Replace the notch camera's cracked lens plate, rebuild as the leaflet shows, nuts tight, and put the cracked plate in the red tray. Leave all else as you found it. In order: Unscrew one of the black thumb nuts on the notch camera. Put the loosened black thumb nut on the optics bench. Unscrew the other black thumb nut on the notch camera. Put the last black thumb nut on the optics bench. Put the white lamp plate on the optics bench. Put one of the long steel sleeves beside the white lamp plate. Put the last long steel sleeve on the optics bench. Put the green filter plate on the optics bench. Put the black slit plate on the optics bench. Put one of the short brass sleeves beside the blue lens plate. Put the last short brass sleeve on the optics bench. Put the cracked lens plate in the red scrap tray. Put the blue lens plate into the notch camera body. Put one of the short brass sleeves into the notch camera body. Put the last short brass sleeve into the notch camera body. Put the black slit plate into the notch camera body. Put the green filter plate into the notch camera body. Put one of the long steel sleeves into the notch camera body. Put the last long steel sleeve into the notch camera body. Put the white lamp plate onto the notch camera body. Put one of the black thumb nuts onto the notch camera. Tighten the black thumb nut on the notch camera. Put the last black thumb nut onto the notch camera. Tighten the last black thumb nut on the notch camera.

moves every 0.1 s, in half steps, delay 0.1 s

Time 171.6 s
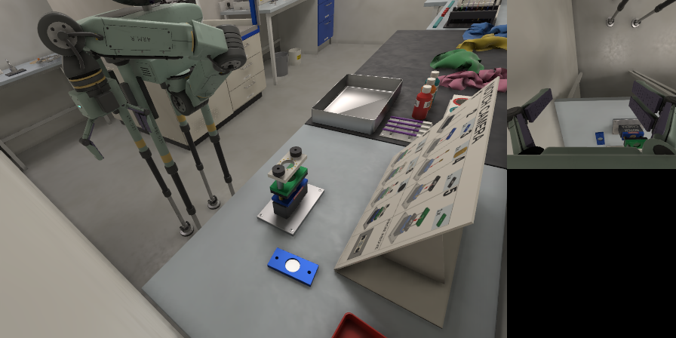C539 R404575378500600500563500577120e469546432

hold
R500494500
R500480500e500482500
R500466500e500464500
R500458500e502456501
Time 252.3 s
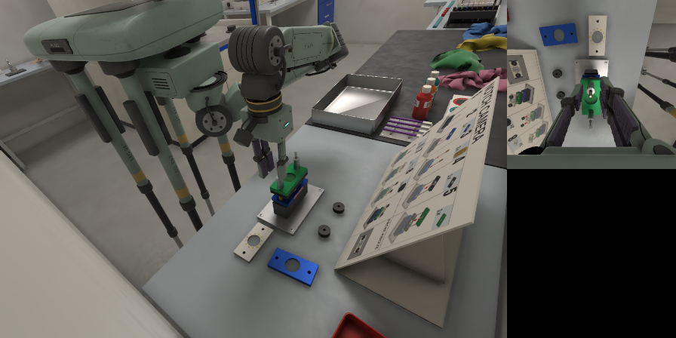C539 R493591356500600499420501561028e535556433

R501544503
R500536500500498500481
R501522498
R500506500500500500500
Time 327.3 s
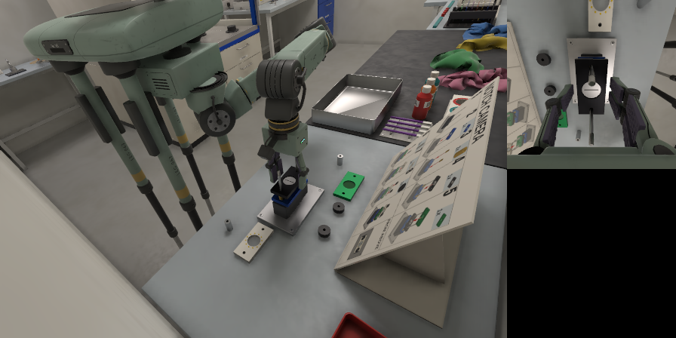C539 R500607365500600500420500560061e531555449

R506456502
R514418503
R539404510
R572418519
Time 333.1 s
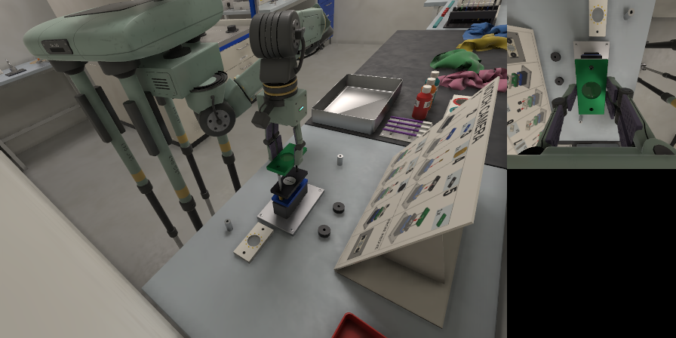C539 R500589365500600500420500560047e529548448

R500510500
R500510500
R500510500
R500510500
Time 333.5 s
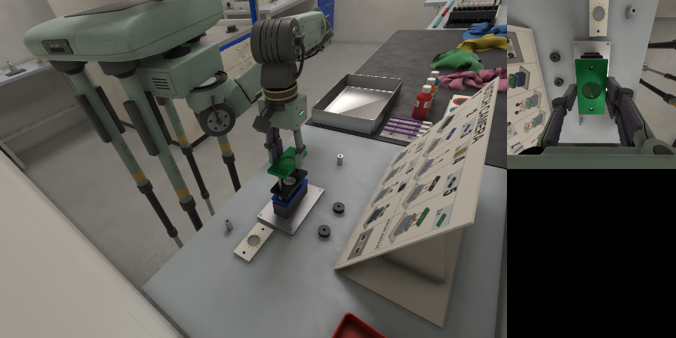C539 R500591365500600499420500560047e529549449

R500510500
R500506500
R500500500
hold
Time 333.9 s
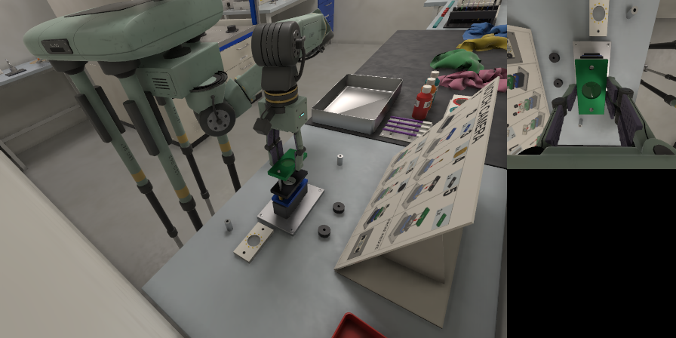C539 R500592365500600499420501560047e529550449

hold
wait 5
R498502499
hold
R497502501
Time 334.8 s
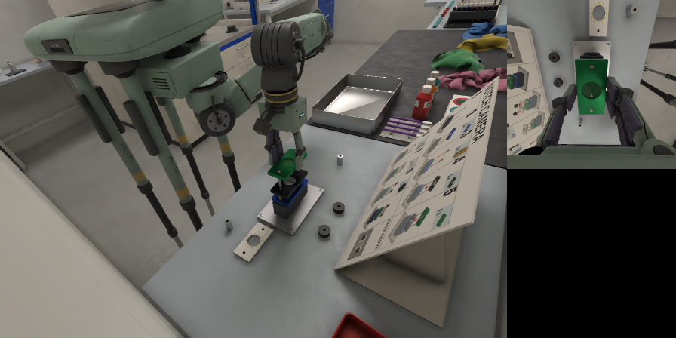C539 R500592365500600499420501560047e529550449

R499500502
R501500503
R502500501
R501502498
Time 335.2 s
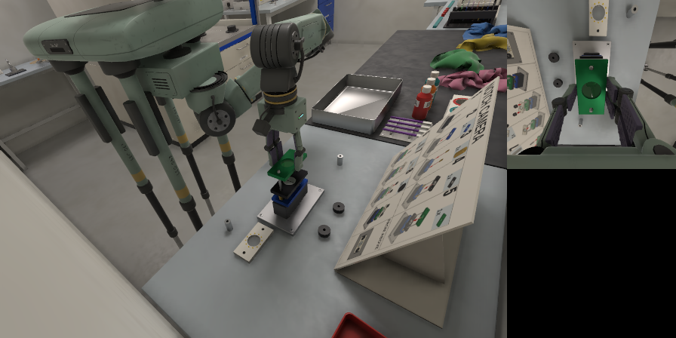C539 R500593365500600499420501561047e529550449

hold
R498500499
hold
R500500500
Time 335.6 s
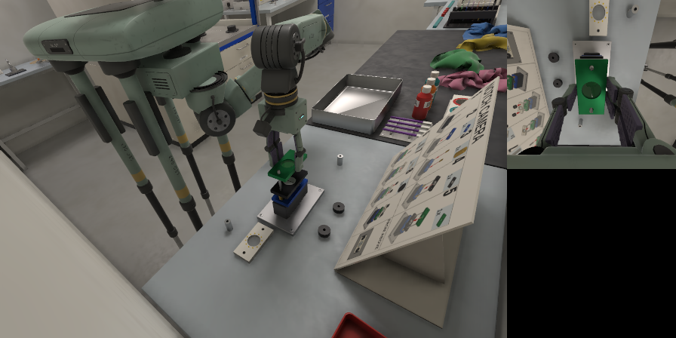C539 R500593365500600500420500560047e529550449

hold
hold
R500514500
R500532500
R499546502
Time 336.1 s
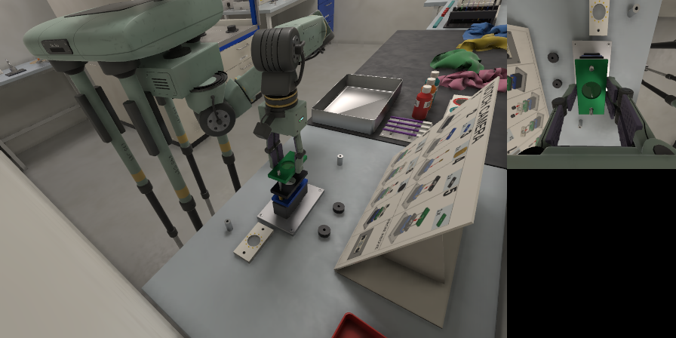C539 R500595365500600500420501560047e530551449

R499548502
R500534500
R500518500
R498506499
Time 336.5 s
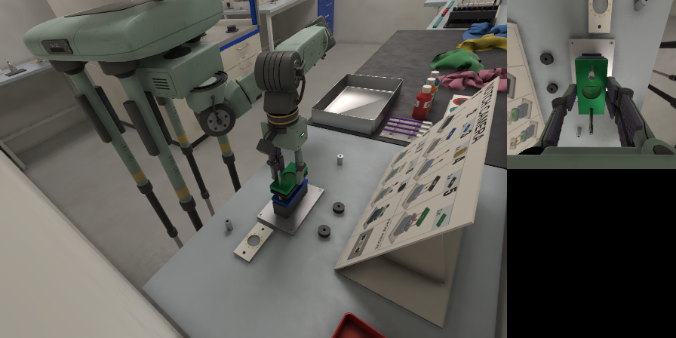C539 R500604365500600500420500560047e531554450

R500502500
hold
R500500500
R500500500500500500513
hold
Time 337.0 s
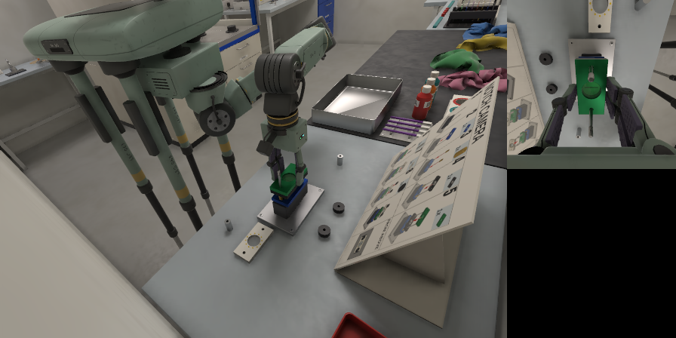C539 R500604365500600500420500560047e531554449

hold
hold
hold
R500490500
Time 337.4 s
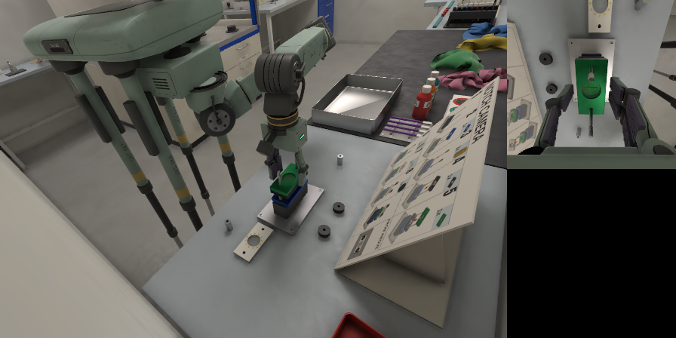C539 R500604365500600500420500560061e531554449

R500472500500500500468
R496434498
R489406495
R457410484
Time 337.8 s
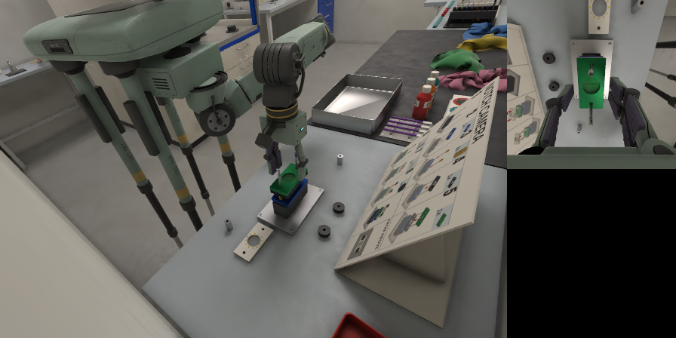C539 R500597365500600500420501560057e530552449

R424440473e493460437
R405498468e514496413
R403550467e525524402
R407582468e522532399
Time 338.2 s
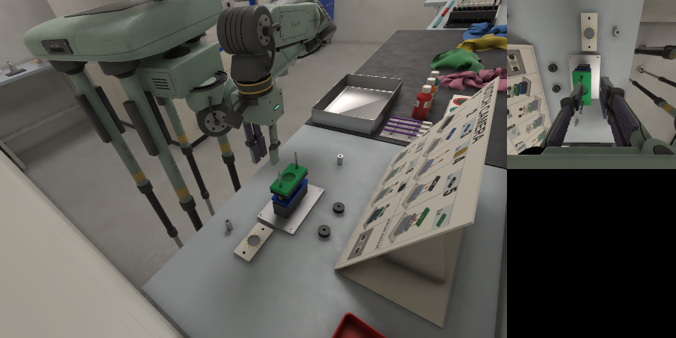C539 R486585360501600500420501560029e529545437

R415592470e518536399
R414598471e516552388
R420596474499502502500e505550392
R441580480e497532423
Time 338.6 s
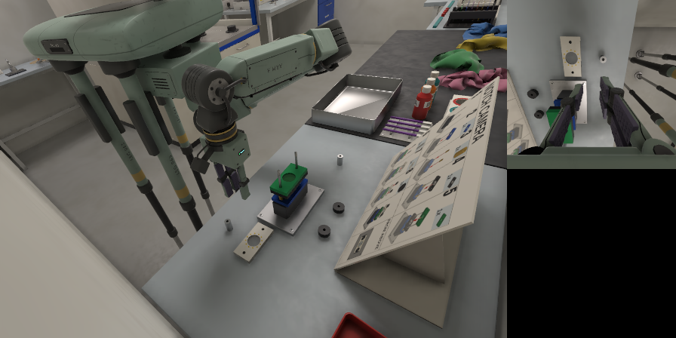C539 R468604354501600500420501560029e533552414

R464560487
R483536495
R496516500
R500506500
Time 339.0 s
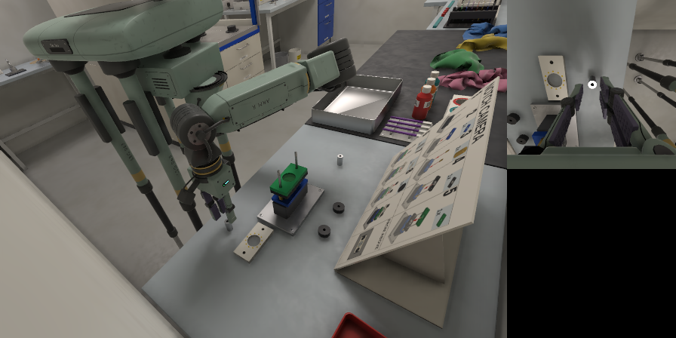C539 R459617351501600500421500561029e532557402

hold
hold
R500500500
R500502500
R500516500
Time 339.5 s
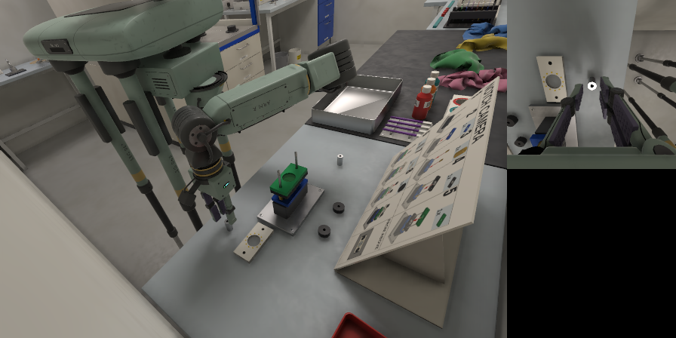C539 R459618351500600500421500561029e533557403

R500532500
R500540500
R500536500
R500522500
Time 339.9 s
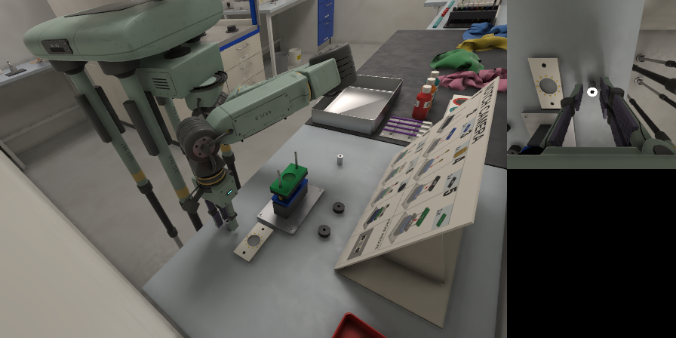C539 R459624351500600500421500561029e533559402

hold
hold
R500500500500500500481
hold
hold
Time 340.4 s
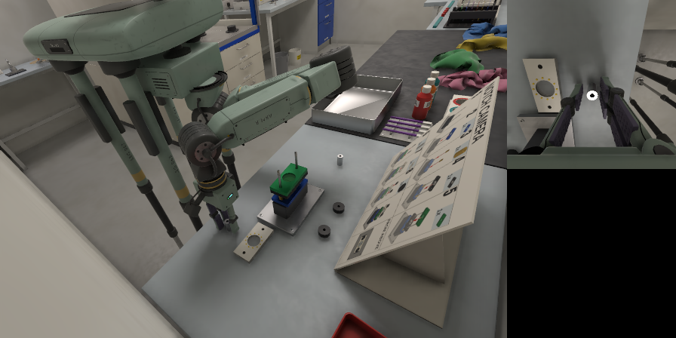C539 R459626351500600500421500561028e533560401

hold
hold
hold
hold
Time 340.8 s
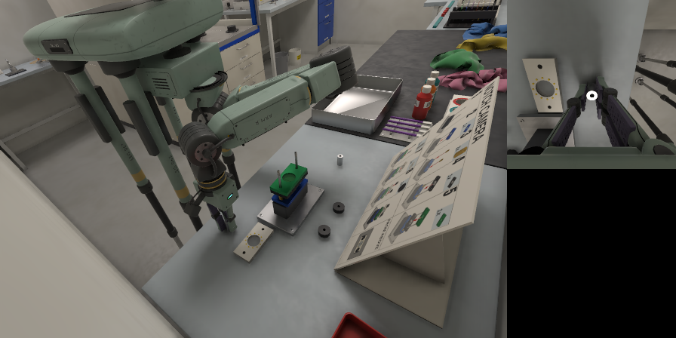C539 R459626351500600500421500561014e533560401

R500500500500500500496
R500500500500500500505
hold
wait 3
R500488500
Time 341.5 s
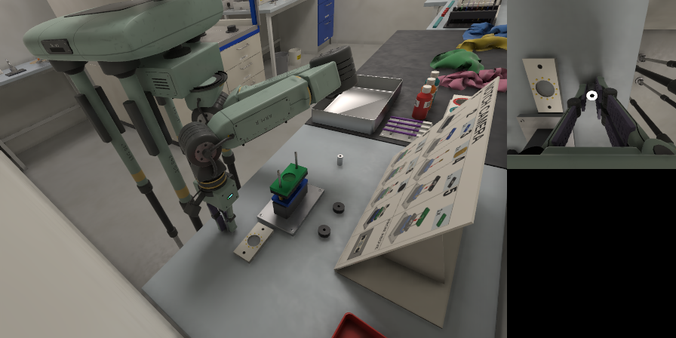C539 R459626351500600500421500561013e533560401

R504470502
R520440504
R540414508
R556400510
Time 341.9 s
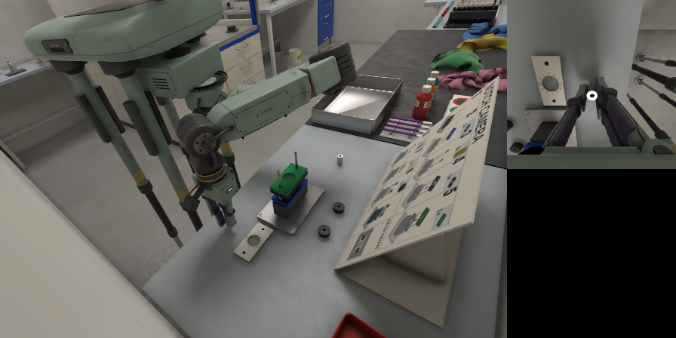C539 R461617351500600500421500561013e534557408

R566396512
R572396514
R574400515e503494551
R580410515
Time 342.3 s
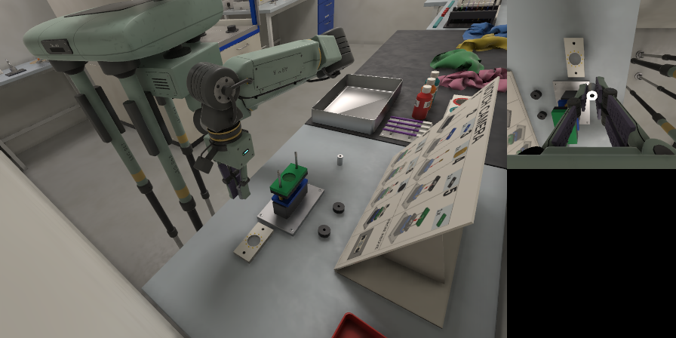C539 R473598353500600499421500561013e535555418

R585430515503498499500e496486557
R576468514e494484562
R560506512e499502549
R536520506
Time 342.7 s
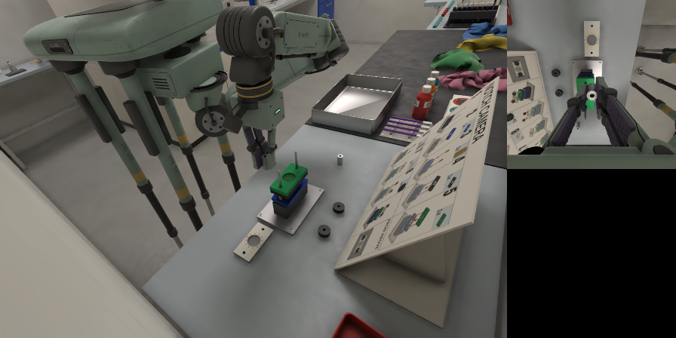C539 R490584357499600500420500560013e534553430

R513516501
R500508500
hold
hold
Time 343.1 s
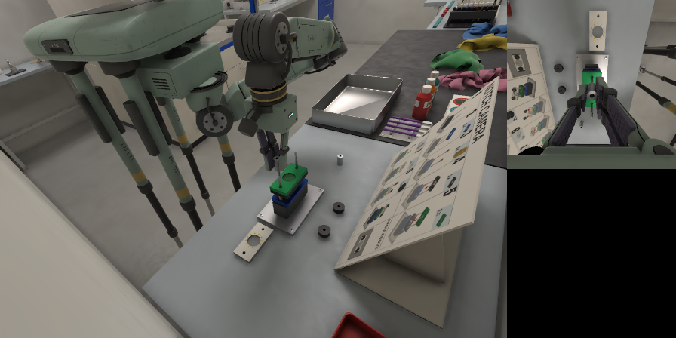C539 R494587358500600500420500560013e534555433

hold
R500502500
R500506500
R500510500
R500512500
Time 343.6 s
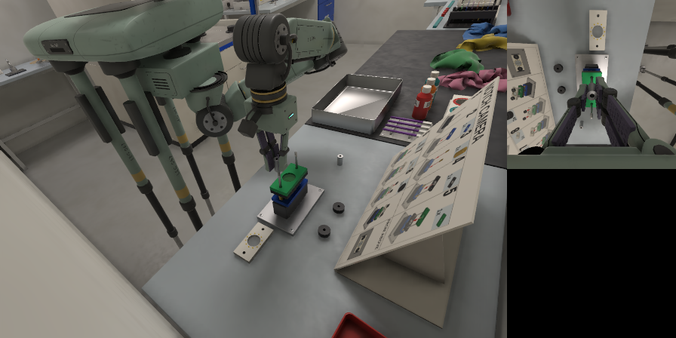C539 R494587358500600500420500560013e535555433

R500512500
R500510500
R500510500
R500510500
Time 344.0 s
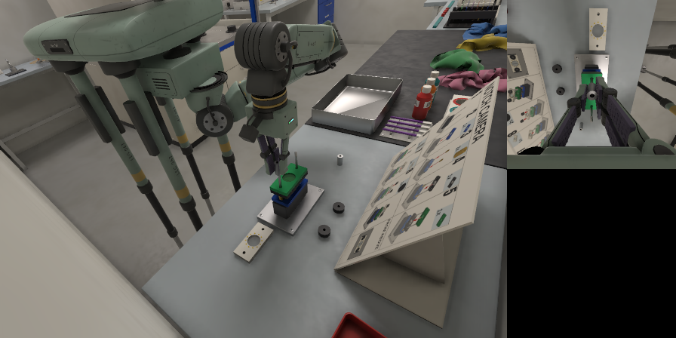C539 R494590358500600500420500560013e535556433

R500508500
R500504500
hold
hold
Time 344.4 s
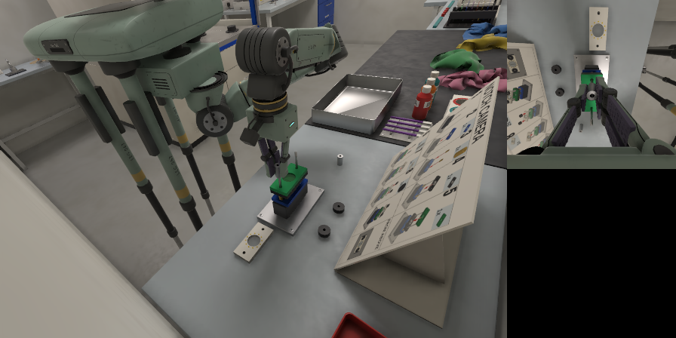C539 R494592358500600500420500560013e535557434

R500530500
R500556500497500501500
R500548500
R500522500
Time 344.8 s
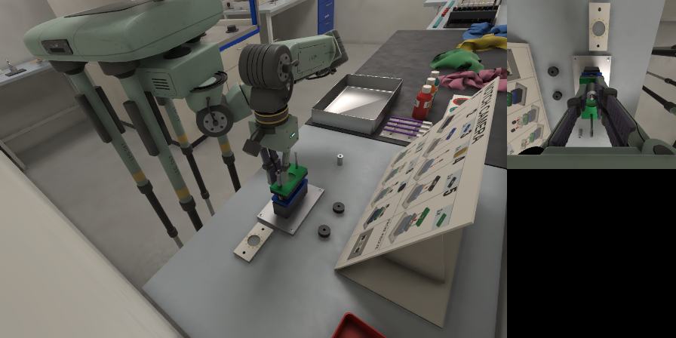C539 R494599358500600500420500560013e536560434

R500506500
hold
hold
R500502500500500500514
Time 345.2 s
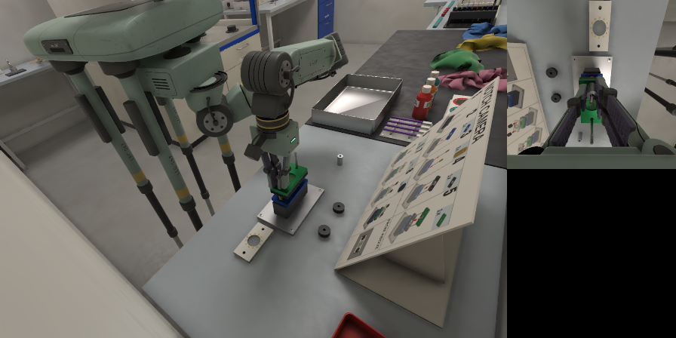C539 R494601358500600499420500560013e537562435

hold
hold
hold
hold
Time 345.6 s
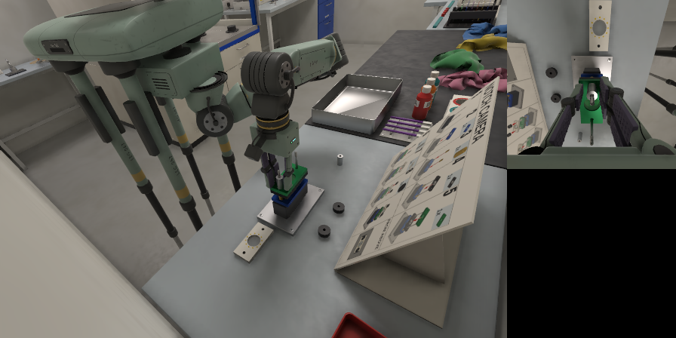C539 R494601358500600499420500560028e537562435

hold
R500484500
R500458500
R511440511
R533434531e478458547
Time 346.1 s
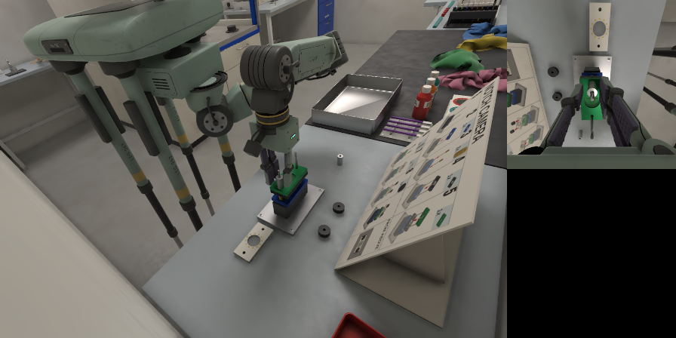C539 R494597358499600499420500560028e536560435

R555444551e476468574
R570462566e474486591
R577492570e468496599
R582522575e461502607
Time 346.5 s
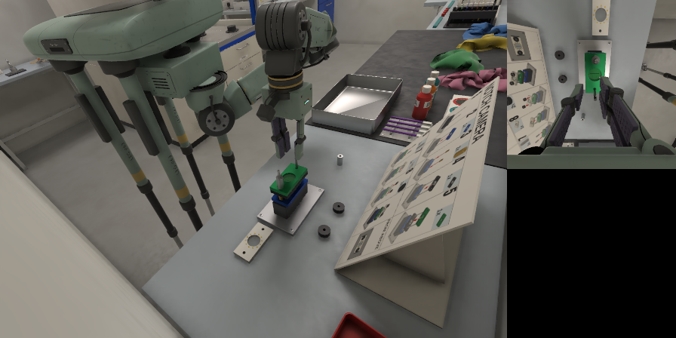C539 R505585367499600499420500560028e532555449

R579550571e463518595
R576566568e462522588
R571570564e463524574
R569570565e459518569
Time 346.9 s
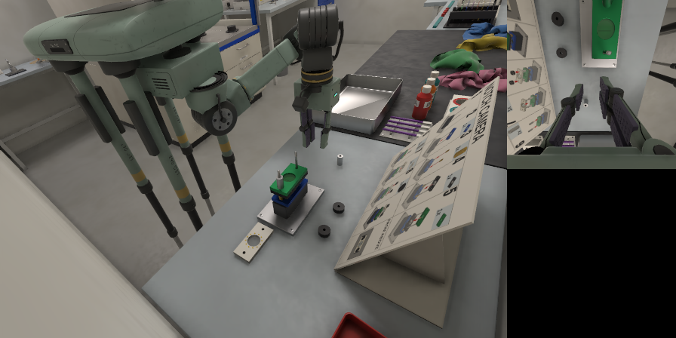C539 R521594382499600499420500560028e523558470

R569572565501502498500e464528561
R567570562
R555564551
R537552532
